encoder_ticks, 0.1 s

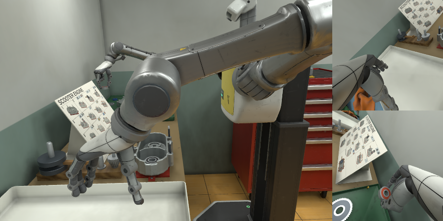R joints 65 63 -38 75 93 -75 -22, 759 -390 988, 1 0 -100, 71 71 1, 22, tips 14 23 134, 17 75 135, 7 48 68, -11 45 61. L joints 42 119 -54 111 124 -37 -20, 487 587 969, 0 0 -100, -94 33 0, 104, tips 9 10 133, 25 -112 135, 6 -113 135, -11 -113 131. Torso joints 615. Base. Camera 367 969 1243, 2 -96 -30, -100 -1 -4
2790,2759,1610,2903,3110,1196,1796,22,14,23,134,17,75,135,7,48,68,-11,45,61,2523,3406,1433,3315,3462,1624,1823,104,9,10,133,25,-112,135,6,-113,135,-11,-113,131,615,0,0,2048

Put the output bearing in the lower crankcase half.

2806,2774,1611,2973,3154,1163,1803,7,16,49,127,20,51,127,7,48,68,-11,47,60,2523,3405,1433,3315,3462,1624,1823,104,9,10,133,25,-112,135,6,-113,135,-11,-113,131,616,0,0,2048
